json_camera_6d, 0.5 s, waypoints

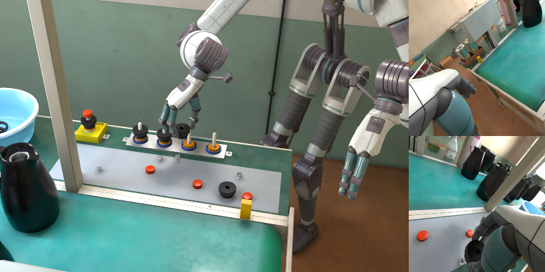R -71 -29 1479, -2 81 58, -86 29 -43, 45, tips 21 25 153, 34 90 155, 9 92 155. L 374 93 1138, -2 80 60, 51 -50 70, 119, tips 21 14 152, 30 -130 154, 6 -130 154. Base. Camera 992, 3 -80 -59
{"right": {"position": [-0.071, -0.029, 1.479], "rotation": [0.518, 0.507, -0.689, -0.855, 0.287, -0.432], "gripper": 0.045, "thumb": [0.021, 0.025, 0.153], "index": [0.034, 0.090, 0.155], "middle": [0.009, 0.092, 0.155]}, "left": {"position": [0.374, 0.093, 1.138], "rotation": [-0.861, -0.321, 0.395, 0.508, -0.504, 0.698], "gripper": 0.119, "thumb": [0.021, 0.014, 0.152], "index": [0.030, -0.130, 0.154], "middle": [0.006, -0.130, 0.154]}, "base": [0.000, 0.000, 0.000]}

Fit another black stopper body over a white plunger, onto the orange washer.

{"right": {"position": [-0.048, -0.058, 1.531], "rotation": [0.525, 0.509, -0.682, -0.851, 0.300, -0.431], "gripper": 0.030, "thumb": [0.022, 0.038, 0.151], "index": [0.033, 0.082, 0.154], "middle": [0.009, 0.085, 0.153]}, "left": {"position": [0.374, 0.093, 1.138], "rotation": [-0.861, -0.319, 0.396, 0.508, -0.504, 0.698], "gripper": 0.119, "thumb": [0.021, 0.013, 0.152], "index": [0.030, -0.130, 0.154], "middle": [0.006, -0.130, 0.154]}, "base": [0.000, 0.000, 0.000]}
